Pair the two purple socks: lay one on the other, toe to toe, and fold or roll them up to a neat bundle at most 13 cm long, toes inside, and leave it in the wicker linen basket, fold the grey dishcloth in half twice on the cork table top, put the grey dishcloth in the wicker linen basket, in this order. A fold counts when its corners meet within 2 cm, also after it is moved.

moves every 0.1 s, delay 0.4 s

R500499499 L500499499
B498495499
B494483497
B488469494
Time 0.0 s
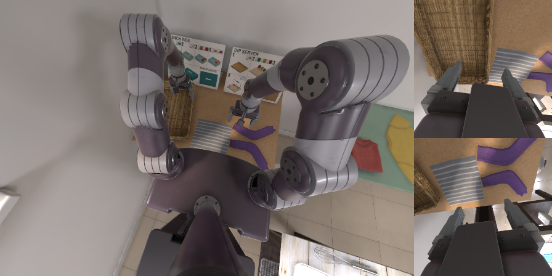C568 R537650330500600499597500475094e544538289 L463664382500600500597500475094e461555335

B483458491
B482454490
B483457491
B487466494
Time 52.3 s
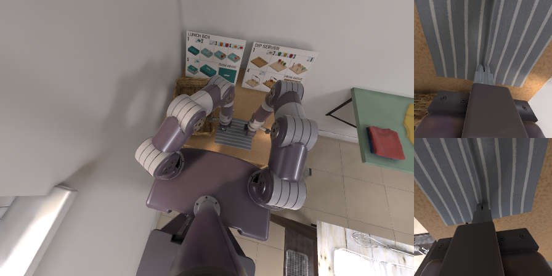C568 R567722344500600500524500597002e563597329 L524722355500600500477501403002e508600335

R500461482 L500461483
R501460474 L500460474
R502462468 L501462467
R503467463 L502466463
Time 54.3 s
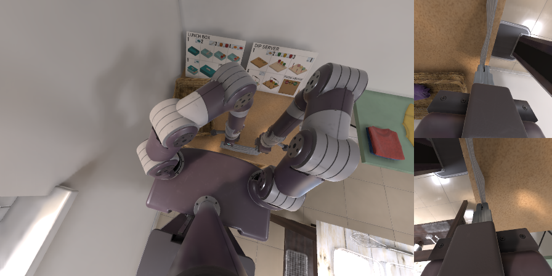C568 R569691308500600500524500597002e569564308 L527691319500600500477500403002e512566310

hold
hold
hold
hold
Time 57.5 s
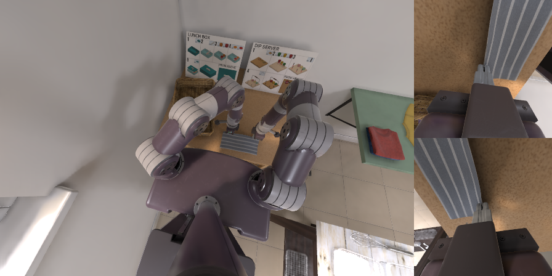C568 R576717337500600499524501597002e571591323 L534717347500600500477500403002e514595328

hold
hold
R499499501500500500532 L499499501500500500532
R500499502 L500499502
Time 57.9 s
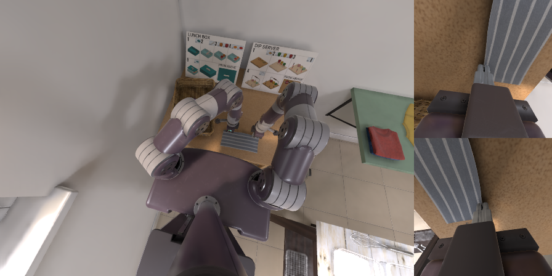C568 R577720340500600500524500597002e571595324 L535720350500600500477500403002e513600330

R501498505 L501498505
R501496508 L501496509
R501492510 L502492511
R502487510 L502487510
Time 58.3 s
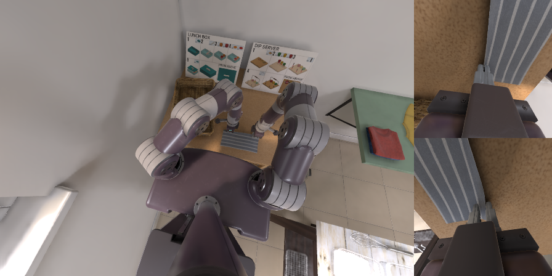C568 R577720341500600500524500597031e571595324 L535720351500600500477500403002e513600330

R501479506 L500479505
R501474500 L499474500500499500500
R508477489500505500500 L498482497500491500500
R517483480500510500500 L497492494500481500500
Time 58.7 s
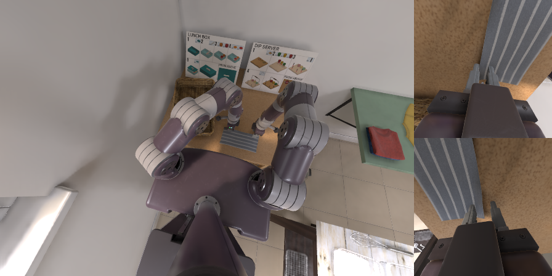C568 R578718344500600500524500597034e571595325 L536718355500600500477500403033e512599331

R523486475500512500500 L496497492500474500500
R527484471500514500500 L496497492500470499500
R529482469500515500500 L495497491499468499500
R529482468500516500500 L494497490499468500500
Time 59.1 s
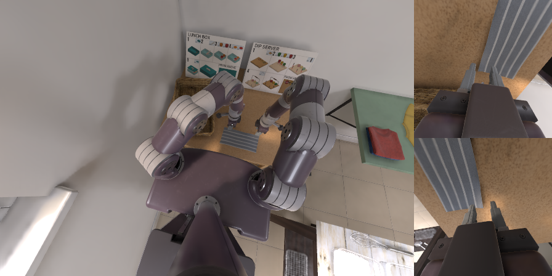C568 R581708343500600500529500596034e573586322 L536710355500600500486500401034e512592331

R530482467499516499500 L494497491500468500500
R530482467499516499500 L495496492500468499500
R530482467499516500500 L494497490499468499500
R529483468500516500500 L494498490499468499500
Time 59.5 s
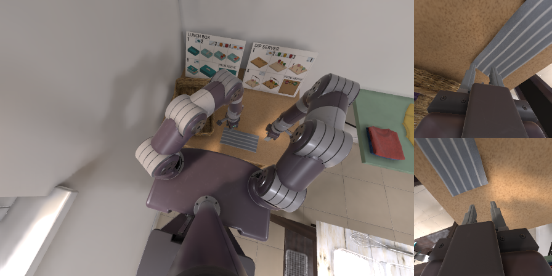C568 R593701330499600501549500587034e582578314 L534709351501600500532499405034e511589330

R528483469500515499500 L493499490499468500500
R526484471499514499500 L492500489499469500500
R523485474499513500500 L488503487499472500500
R521487478499511500500 L485507487499478500500
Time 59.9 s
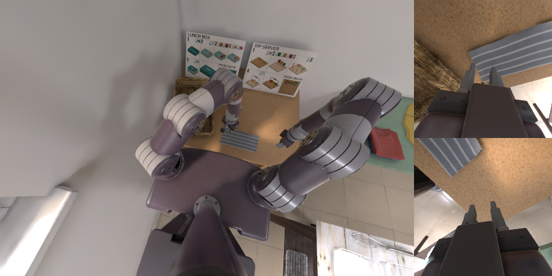C568 R606694316500600501568500573034e592571303 L532708348502600500573498432034e510587329

R516490482499508500500 L485510488500488499500
R511493487500506499500 L485511489
R506495493500504499500 L490506494500500500500
hold
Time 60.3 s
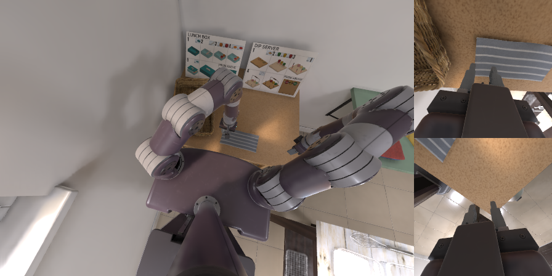C568 R617688305500600501582500558034e598565292 L528709343502600499595497470034e510586328

L499500499
hold
hold
R499499499
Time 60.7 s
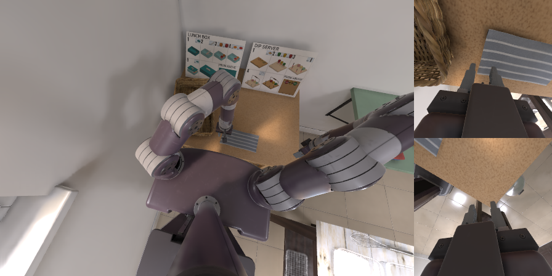C568 R622685300500600501586500551034e600563287 L523713340503600500597497476034e509588328

L502503501500500500522
L507509504500501500500
L511515506500502500500
L511517506500502500500
L507516504
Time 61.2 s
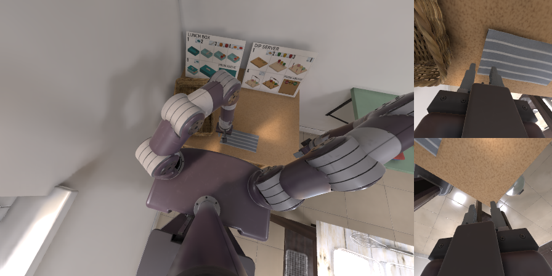C568 R622685300500600500586500551034e600563287 L523713340503600499597497476034e509588328

L502513501501501499500
L500508500
hold
hold
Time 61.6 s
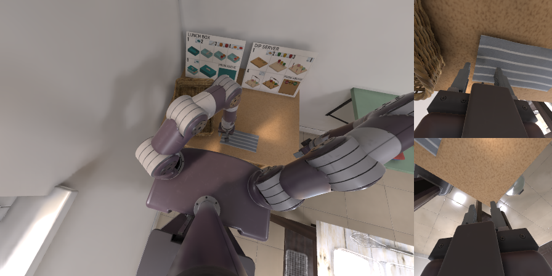C568 R622685300500600500586500551034e600563287 L528719342502600499597498474056e512595329

hold
hold
L501501499500500500493
L504502498
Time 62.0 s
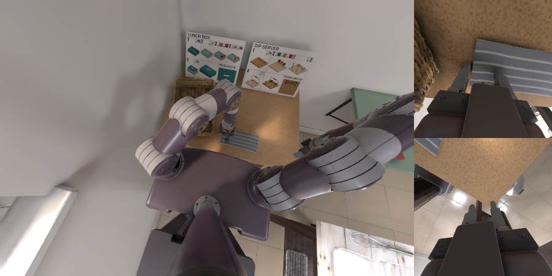C568 R622685300500600500586500551034e600563287 L529723343503600500596497473056e512599329

L504503498500500499493
L503502498
L502503499499500499493
L503503498
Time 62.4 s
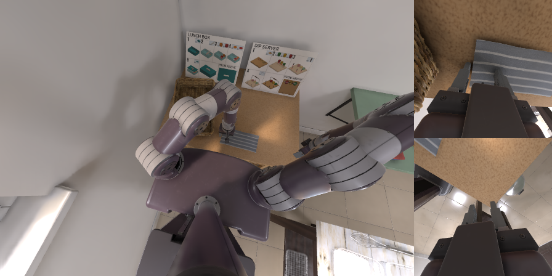C568 R622685300500600500586500551034e600563287 L529723343503600500596497473050e512599329

L503503498500500499493
L504503498
L504502498499499498493
L504502498
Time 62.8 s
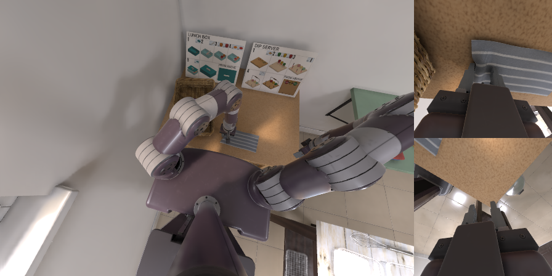C568 R622685300500600500586500551034e601563287 L531723342504600499596496473038e513599329

L503502498500500498493
L504502498499501497500
L503502498499500496493
L504502497499500495500
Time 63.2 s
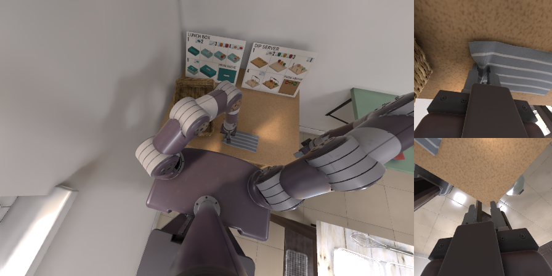C568 R622685300500600500586500551034e600563287 L532723342505600499596494473023e513599329

L504502497499500496496
L504503498499500496500
L503503498499500497497
hold
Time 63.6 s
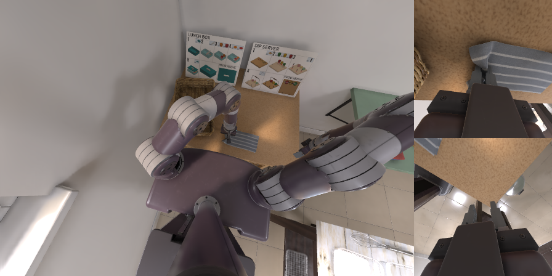C568 R622685300500600500586500551034e601563287 L533723342509600498596491473011e512600328

L501503498500500499497
hold
hold
L502495498500499503500
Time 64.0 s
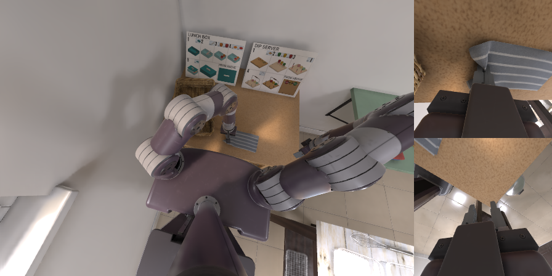C568 R622685300500600500586500551034e601563287 L534723342513599497595486473005e509601327

L503487498501499506500
L503479499502500508500
L501477498502500509500
L499485499502500506500
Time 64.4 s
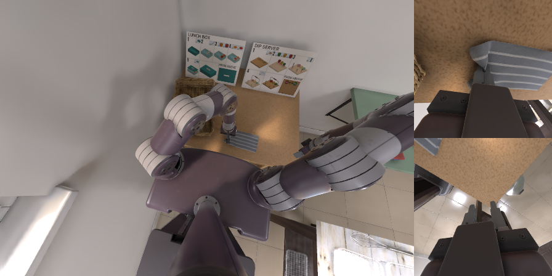C568 R622685300500600500586500551034e601563287 L534723341513599497595486473004e509601327

hold
L498499500
hold
hold
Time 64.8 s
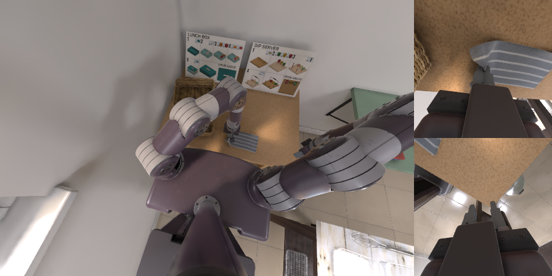C568 R622685300500600500586500551034e600563287 L535715341503600499596497473004e515592326

hold
L496485500
L493469501
L490459502500500501500
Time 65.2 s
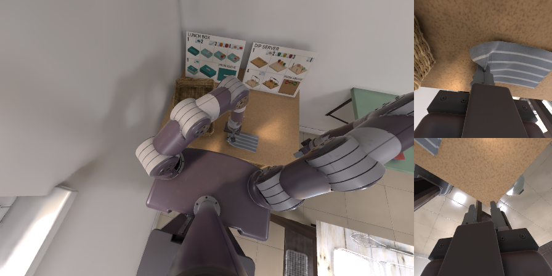C568 R622685300500600500586500551034e600563287 L535714341501600500596499473004e516591326

L488453502
L487449502
L487449502
L487449503
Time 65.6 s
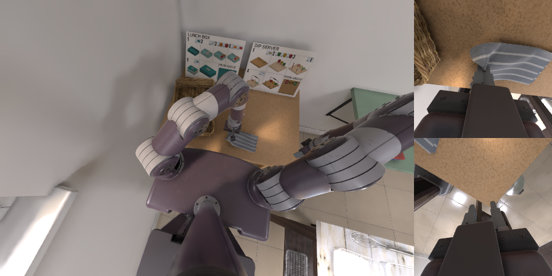C568 R622685300500600500586500551034e600563287 L534708341501600500596499473004e514585325

L487448503
L491450501
L499457499
L517483495
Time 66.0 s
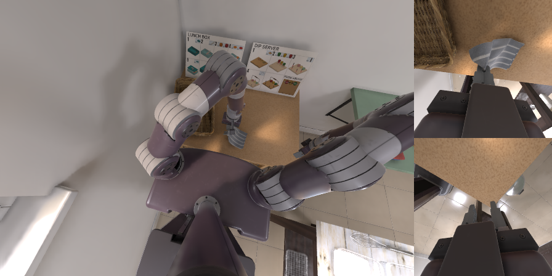C568 R622685300500600500586500551034e600563287 L529687342501600501596499473004e506566322

L534511490
L542526488
L542529488
L541530487
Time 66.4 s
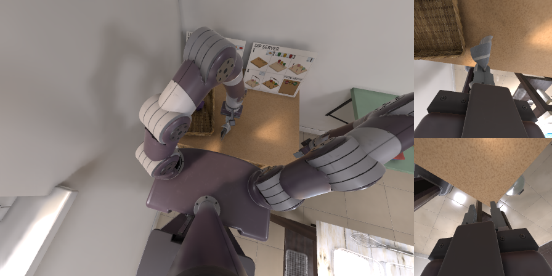C568 R622685300500600500586500551034e600563287 L526666343501600501596499473004e497551316

L540529487
L540529487
L540531488
L540532488
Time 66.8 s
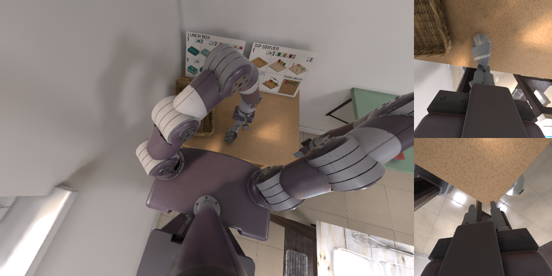C568 R622685300500600500586500551034e600563287 L543674339499600500596501473004e509561315

L539532488
L537531489
L534529489
L527523491
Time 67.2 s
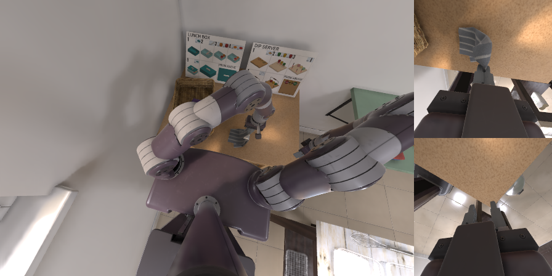C568 R622685300500600500586499551034e600563287 L561687334499600500596501473004e521577313

L520517493
L511509496
L503503498
hold
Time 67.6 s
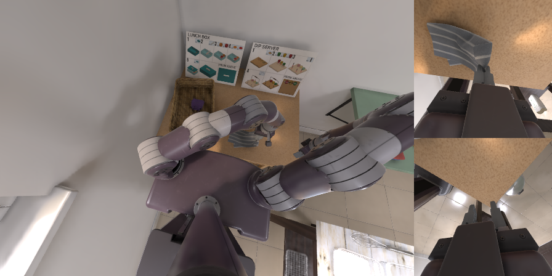C568 R622685300500600500586500551034e600563287 L577701329499600500596501473004e530597309

hold
hold
hold
L493494501
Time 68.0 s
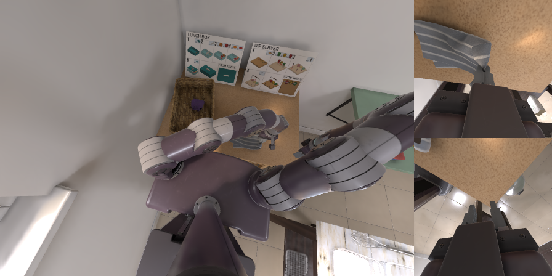C568 R621685300500600500586500551034e600563287 L583706328500600500596500473004e531606308

L486488502
L481484503
L478481505
L474478506
L471476507
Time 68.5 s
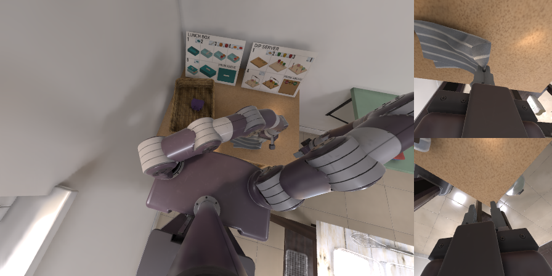C568 R621685300500600500586500551034e600563287 L582705328500600500596500473004e531604308

L469475507
L468474507
L468474507
L468475508
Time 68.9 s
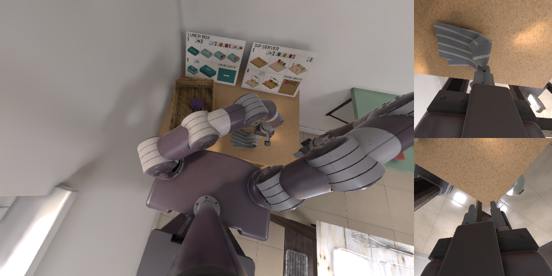C568 R622685300500600500586500551034e600563287 L573697330501600500596499473004e527590310

L468477508
L468477508
L467477508
L467477509
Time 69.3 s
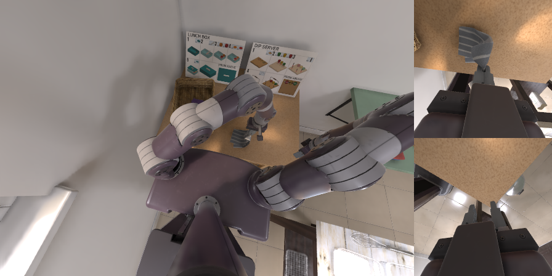C568 R622685300500600500586500551034e600563287 L560686334501600500596499473004e520575312

L466478509
L466480508
L466483508
L468486508
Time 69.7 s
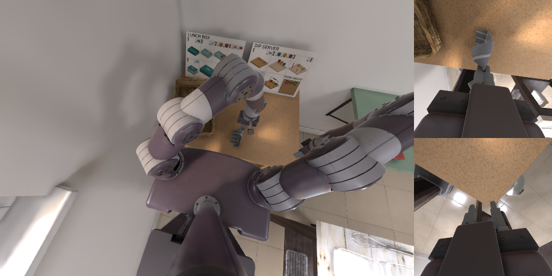C568 R622685300500600500586500551034e600563287 L546677338501600500596499473004e511564314

L473488507
L477490506
L482493504
L487495503
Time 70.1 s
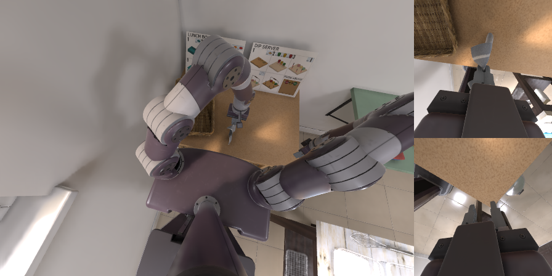C568 R622685300500600500586500551034e600563287 L532668342501600500596499473004e501554315

L493497501
hold
hold
hold
